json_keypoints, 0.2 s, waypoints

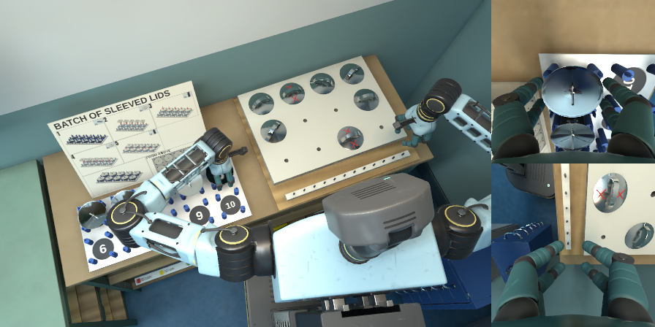R 401 -302 1007, 0 0 -100, 97 26 0, 25, tips 19 -21 131, 19 21 131, -19 20 131, -19 -21 131. L 384 268 870, -2 2 -100, -97 -24 1, 84, tips 19 50 131, 19 -50 131, -19 -51 131, -19 50 131. Base. Camera -45 227 2057, 36 -3 -93, -10 -100 0
{"right": {"points": [400.2, -301.6, 1126.9, 378.8, -307.6, 1006.8, 422.4, -296.0, 1006.9], "thumb": [18.8, -20.5, 131.4], "index": [18.6, 20.8, 131.2], "middle": [-18.6, 19.9, 130.6], "ring": [-18.6, -20.6, 130.9]}, "left": {"points": [386.1, 265.9, 990.1, 333.4, 255.5, 870.8, 434.4, 280.8, 869.4], "thumb": [19.0, 49.9, 130.8], "index": [18.6, -50.4, 130.9], "middle": [-18.6, -50.9, 131.0], "ring": [-18.6, 50.1, 131.3]}, "base": [0.0, 0.0, 0.000]}

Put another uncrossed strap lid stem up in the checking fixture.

{"right": {"points": [400.1, -301.6, 1127.2, 378.6, -307.6, 1007.2, 422.4, -296.0, 1007.3], "index": [18.6, 21.1, 131.2], "middle": [-18.6, 20.0, 130.7], "ring": [-18.6, -21.6, 130.8]}, "left": {"points": [386.3, 265.8, 990.5, 331.0, 254.9, 871.3, 436.9, 281.4, 869.7], "thumb": [19.0, 53.5, 130.8], "index": [18.6, -52.6, 130.9], "middle": [-18.6, -51.9, 131.0], "ring": [-18.6, 52.0, 131.3]}, "base": [0.2, -0.3, 0.000]}
